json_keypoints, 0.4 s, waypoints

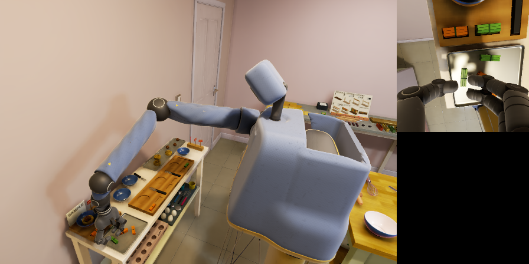R 673 318 47, -2 -5 -100, -20 -98 6, 16, tips 0 -20 159, 15 18 160, -15 18 161. Base. Camera 75 838 994, 30 -84 -46, -93 -36 5
{"arm": {"points": [675.6, 324.7, 166.4, 676.7, 335.9, 45.5, 669.6, 300.6, 47.6], "thumb": [0.0, -20.3, 159.1], "index": [15.2, 18.4, 159.8], "middle": [-15.2, 18.1, 160.6]}, "base": [0.0, 0.0, 0.000]}

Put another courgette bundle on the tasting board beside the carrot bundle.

{"arm": {"points": [674.9, 320.2, 138.8, 676.9, 331.2, 17.9, 669.8, 296.0, 20.0], "thumb": [0.0, -20.5, 159.2], "index": [15.2, 18.5, 159.7], "middle": [-15.2, 18.2, 160.6]}}
